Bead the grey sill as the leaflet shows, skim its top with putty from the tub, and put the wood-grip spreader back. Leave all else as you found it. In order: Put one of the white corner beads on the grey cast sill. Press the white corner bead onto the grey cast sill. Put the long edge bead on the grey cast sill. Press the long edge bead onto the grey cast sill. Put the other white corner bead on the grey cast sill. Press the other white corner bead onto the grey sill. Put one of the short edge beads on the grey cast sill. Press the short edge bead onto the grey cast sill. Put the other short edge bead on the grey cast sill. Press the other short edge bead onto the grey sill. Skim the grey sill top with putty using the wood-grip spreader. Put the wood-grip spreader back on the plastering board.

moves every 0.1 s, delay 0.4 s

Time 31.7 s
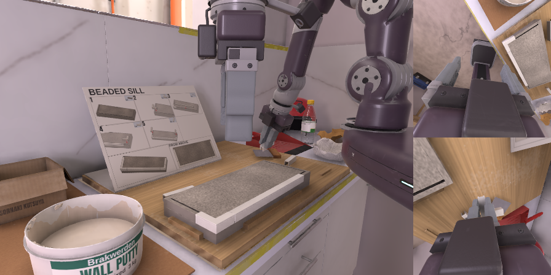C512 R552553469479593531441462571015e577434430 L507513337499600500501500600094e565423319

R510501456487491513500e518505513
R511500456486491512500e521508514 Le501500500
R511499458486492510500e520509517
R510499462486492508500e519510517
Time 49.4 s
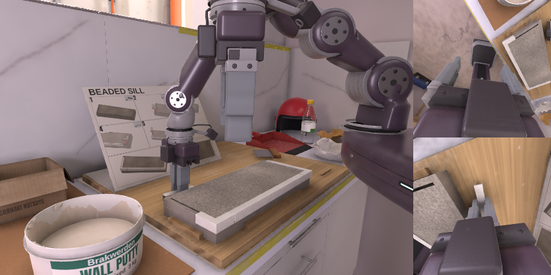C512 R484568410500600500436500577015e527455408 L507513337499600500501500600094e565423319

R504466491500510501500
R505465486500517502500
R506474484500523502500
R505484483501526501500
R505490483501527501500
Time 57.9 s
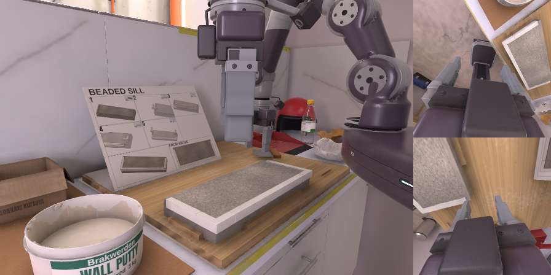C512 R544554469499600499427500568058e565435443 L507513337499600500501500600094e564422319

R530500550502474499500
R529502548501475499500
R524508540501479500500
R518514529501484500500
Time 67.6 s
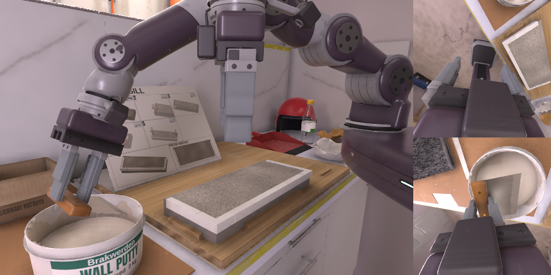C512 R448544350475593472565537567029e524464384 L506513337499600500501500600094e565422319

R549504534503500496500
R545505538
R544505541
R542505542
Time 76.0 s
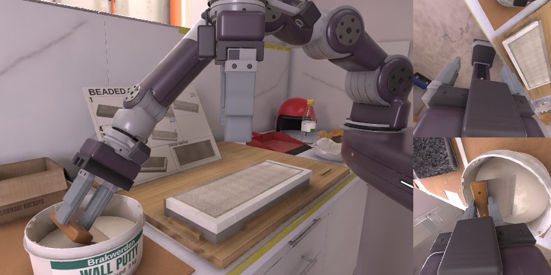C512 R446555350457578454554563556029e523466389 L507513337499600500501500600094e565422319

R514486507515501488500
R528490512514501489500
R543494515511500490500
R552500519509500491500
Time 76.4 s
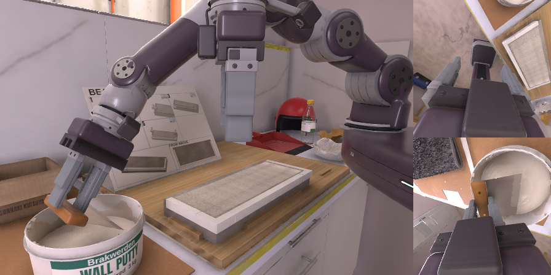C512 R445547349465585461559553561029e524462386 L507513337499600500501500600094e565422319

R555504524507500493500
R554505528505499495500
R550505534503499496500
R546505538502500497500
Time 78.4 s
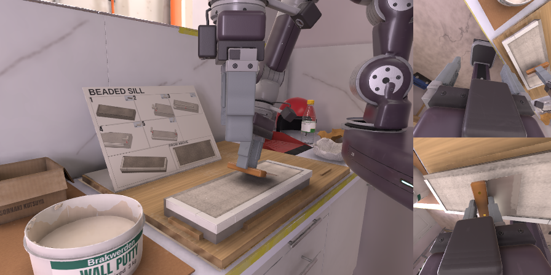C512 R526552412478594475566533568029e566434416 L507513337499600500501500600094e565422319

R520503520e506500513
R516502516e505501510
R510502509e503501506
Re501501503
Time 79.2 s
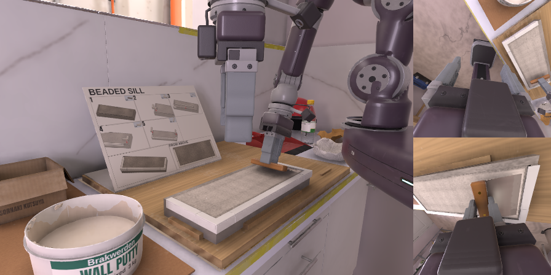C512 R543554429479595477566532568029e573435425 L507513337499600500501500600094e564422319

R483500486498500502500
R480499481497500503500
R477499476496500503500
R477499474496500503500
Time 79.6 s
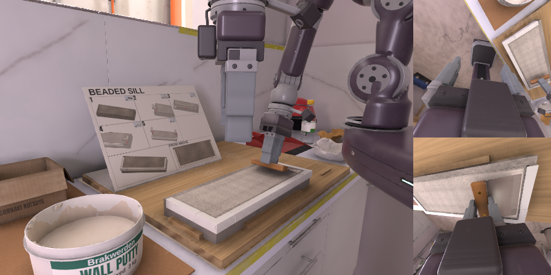C512 R542554429479595477566531568029e573435425 L507513337499600500501500600094e564422319

R477499473496500504500
R477500473
R477500472496500503500
R477499472496500504500
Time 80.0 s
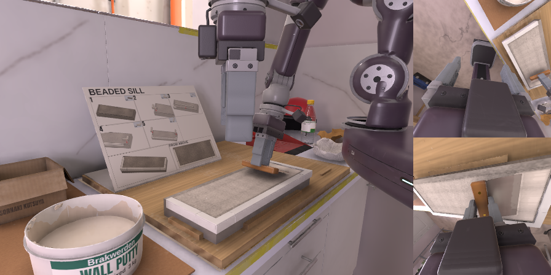C512 R533554421478594476566533568029e568436420 L507513337499600500501500600094e564422319

R476499472495500504500
R477499473
R477499472496500504500
R476499472496500504500
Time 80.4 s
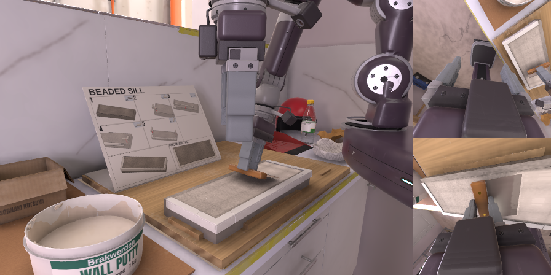C512 R524554412476594474565535567029e564436417 L507513337499600500501500600094e564422319

R477500473496500503500
R477500473496499503500
R476499472495499504500
R476499472495500504500
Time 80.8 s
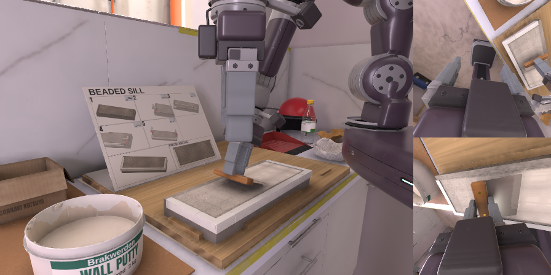C512 R513553401473592472564539566029e559438410 L507513337499600500501500600094e564422319

R476500473
R476500472496500503500
R476500472495500504500
R476500472495500504500
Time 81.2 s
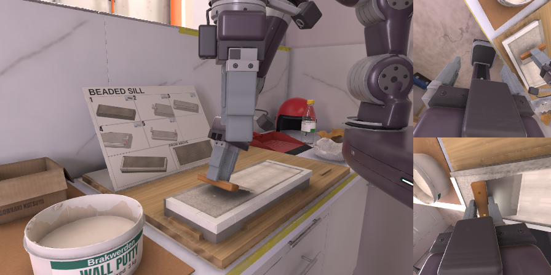C512 R505553392472591470563542565029e555440407 L507513337499600500501500600094e564422319

R476500472
R476500472496500503500
R476499473496500504500
R477498474496500504500
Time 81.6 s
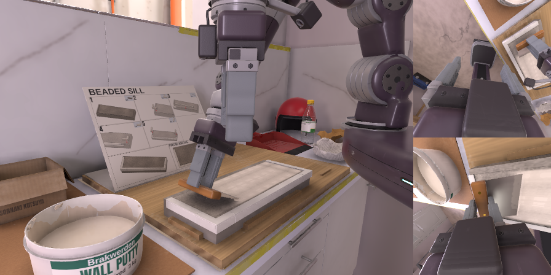C512 R494552380469589467562545564029e548443401 L507513337499600500501500600094e564422319

R482495480496500503500
R488490487
R493482492500500500500
R495474494503500498500
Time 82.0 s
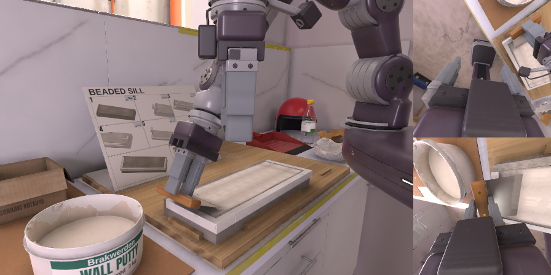C512 R485552371467588466561548563029e544445397 L507513337499600500501500600094e564422319

R494472495503500497500
R494474496503500497500
R496484498502500498500
hold
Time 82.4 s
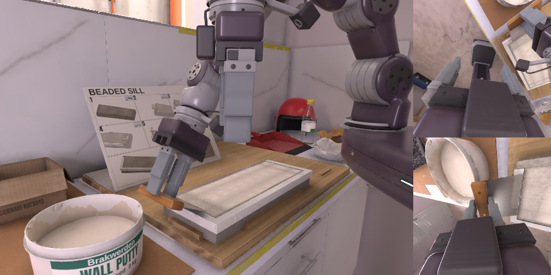C512 R479548365466586463560550562029e542444395 L506513337499600500501500600094e565422319

hold
R501499500
R503501500
R512513502496499504500
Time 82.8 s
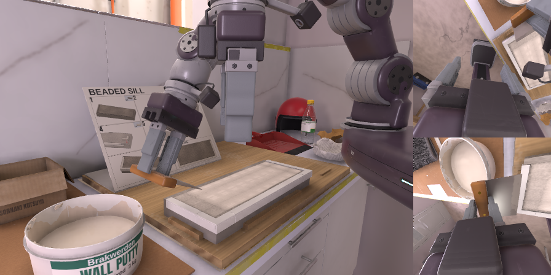C512 R476538364469589467562545564029e543438393 L507513337499600500501500600094e565422319

R522525505493499507500
R522527508495500506500
R515520507
R511514509
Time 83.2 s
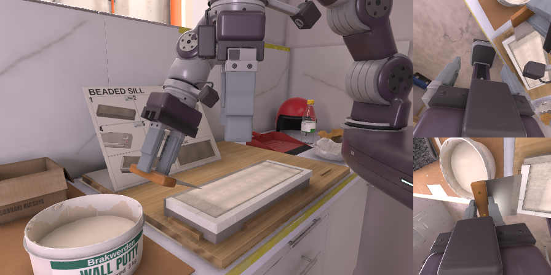C512 R476539364469589467562545564029e543439393 L507513337499600500501500600094e565422319

R513509512501500499500
R516504517502500498500
R519503521
R517502522501500499500
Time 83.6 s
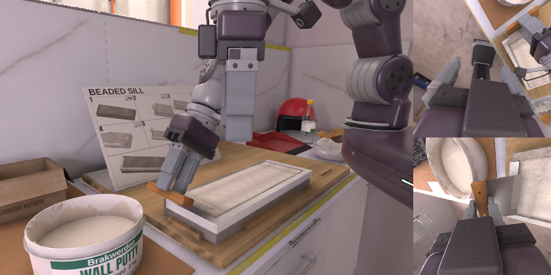C512 R484549366463584461558554561029e546445396 L507513337499600500501500600094e564422319

R514502521501500499500
R508502514501500499500
hold
hold
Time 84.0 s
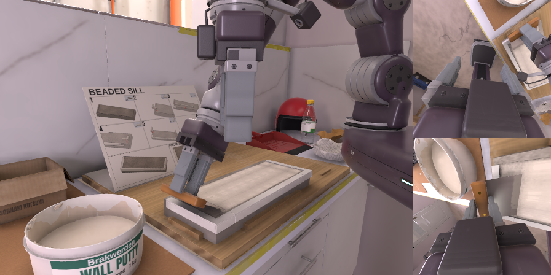C512 R489551372464586462559552562029e549444399 L507513337499600500501500600094e564422319

R501501500
hold
R497501498
R491501494499500501500
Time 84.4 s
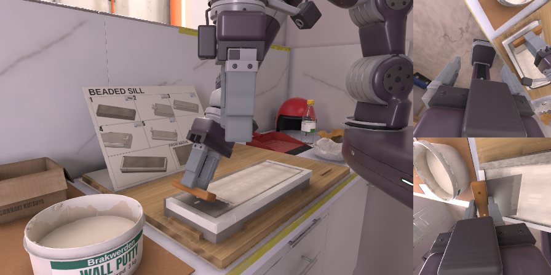C512 R493551378466587463560550562029e551443401 L507513337499600500501500600094e564422319

R484500487498500502500
R480499482
R478499477497500503500
R477498474
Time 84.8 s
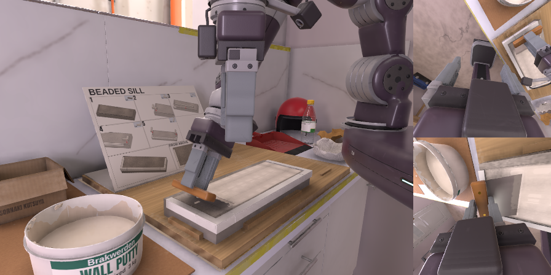C512 R493551378466587464561549562029e550443401 L507513337499600500501500600094e564422319

R482495479497500503500
R487489486498500502500
R489474490501500499500
R489460490504500496500
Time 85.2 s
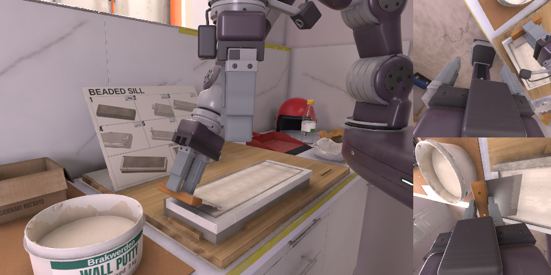C512 R485551372465586463560551562029e546445398 L507513337499600500501500600094e564422319

R492467493504500496500
hold
hold
R500499500
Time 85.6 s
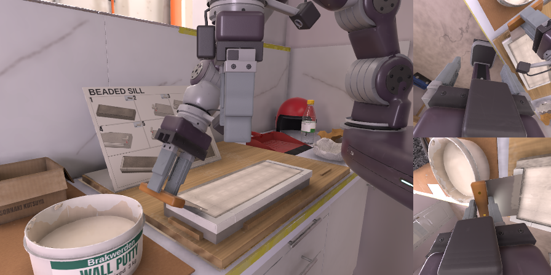C512 R478544365465586463560551562029e543440394 L507513337499600500501500600094e565422319

hold
R502499501
R511500515501493500500
R522501532503485499500
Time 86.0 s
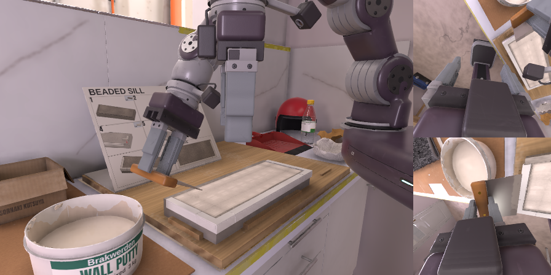C512 R476538364467588465561548563029e543438394 L507513337499600500501500600094e565422319

R529503545504480498500
R532504548505478497500
R533504549505477497500
R532504549505478497500
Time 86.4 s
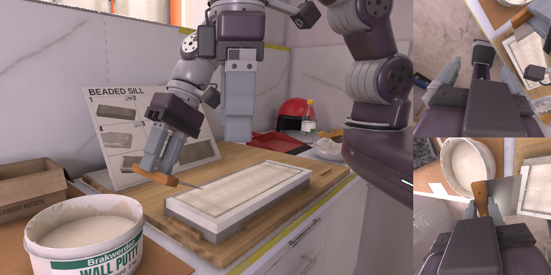C512 R478538366469588464559547565029e544438395 L507513337499600500501500600094e565422319

R532504549505478498500
R532504550506477498500
R532504549506478498500
R532504549506478499500
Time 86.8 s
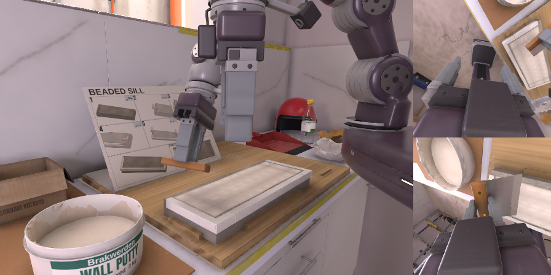C512 R491539385482590461537543583029e547435406 L507513337499600500501500600094e564422319

R533504550506477500500
R532504550506477500500
R532503550506477500500
R531503550506478500500
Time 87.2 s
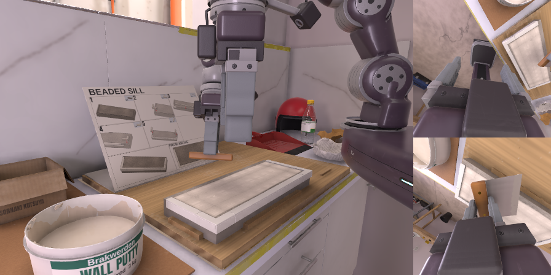C512 R506541407498593464506536593029e551434417 L507513337499600500501500600094e564422319

R531503550506478500500
R531503550506477501500
R531503551506477501500
R531503550506477502500
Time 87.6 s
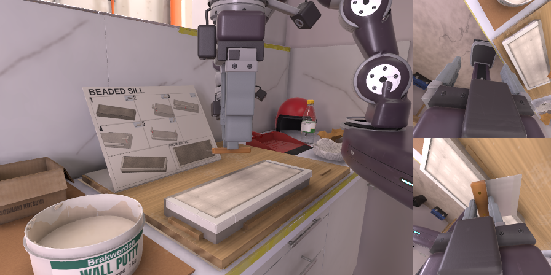C512 R517543425506595470478531593029e554434423 L507513337499600500501500600094e564422319

R531503550505477502500
R530502551505477502500
R530502551505478502500
R530502550504478503500
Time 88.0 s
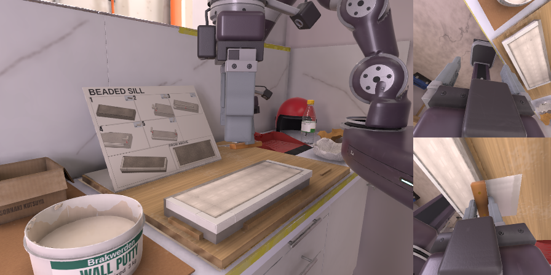C512 R530544445512597479449524583029e558434431 L507513337499600500501500600094e564422319

R529502549504477503500
R530503550504477503500
R529506549504478503500
R528510547503478503500
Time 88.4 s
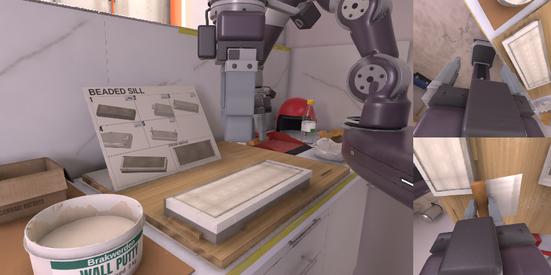C512 R543546466513598488424518563029e564435439 L507513337499600500501500600094e564422319

R527518544502479503500
R525527540502481503500
R520530533502485503500
R515528526502488503500
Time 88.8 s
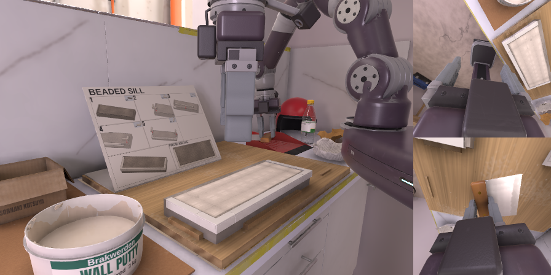C512 R555548486510599495407511536029e571438449 L507513337499600500501500600094e564422319

R509522515502492501500
R505518505
R502513500
R501508499
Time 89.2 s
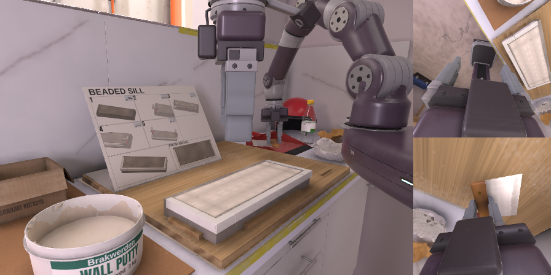C512 R565559503506600498401506509029e576448461 L507513338499600500501500600094e564422319

R500504500
hold
hold
R501499499500500501517
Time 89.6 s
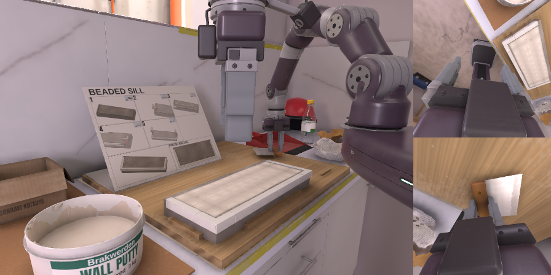C512 R568567507505600500400505503029e576454466 L507513337499600500501500600094e564422319

hold
hold
hold
hold
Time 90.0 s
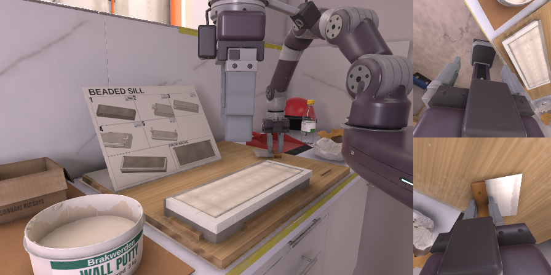C512 R568568507505600500400505503029e576455466 L507513337499600500501500600094e564422319

R501494499
R501486499501500500510
R502475494
R504465487500500500506
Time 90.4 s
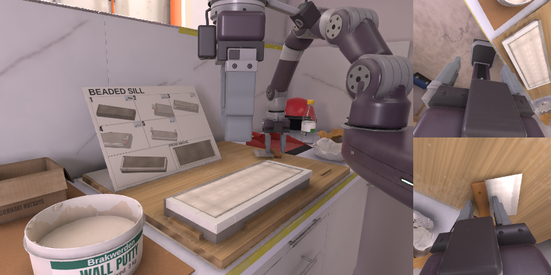C512 R568568507504600500400504502046e576455466 L507513337499600500501500600094e564422319

R507462479
R508465475
R506477482
R503490492
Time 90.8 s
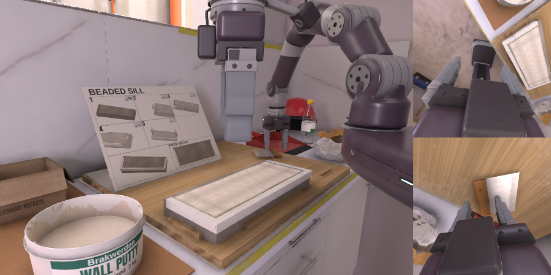C512 R568561505504600501400504503060e578448461 L507513338499600500501500600094e564422319

hold
hold
hold
R501499498
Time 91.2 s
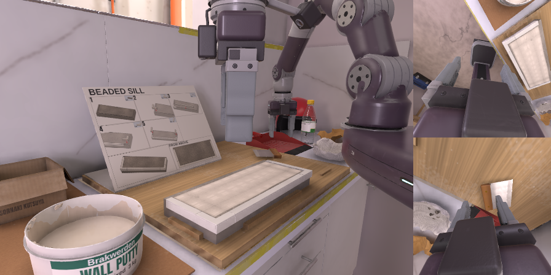C512 R570549498504600501400504503060e580439453 L507513337499600500501500600094e564422319

hold
hold
hold
hold
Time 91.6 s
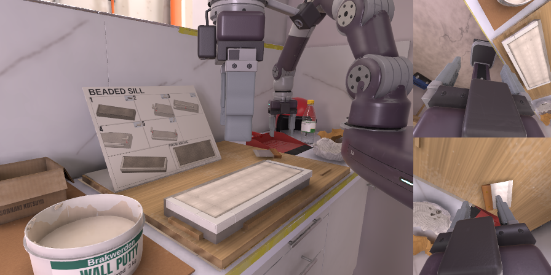C512 R570549498504600500400504503060e580439453 L507513338499600500501500600094e564422319

hold
hold
hold
hold
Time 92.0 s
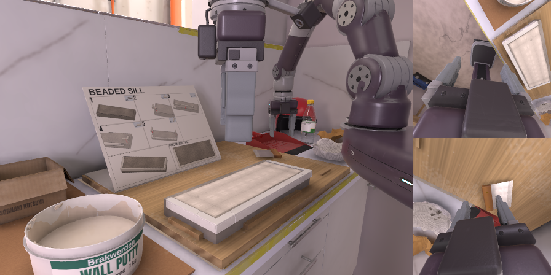C512 R570549498504600500400504503060e580439453 L507513337499600500501500600094e564422319

hold
hold
hold
hold
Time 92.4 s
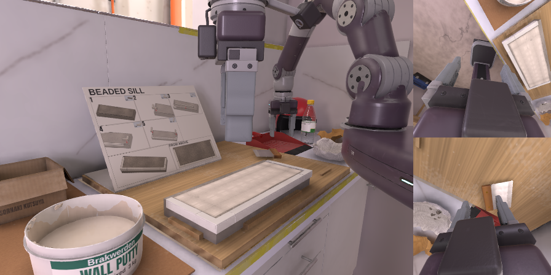C512 R570549498504600500400504503060e580439453 L507513337499600500501500600094e564422319

hold
hold
hold
hold
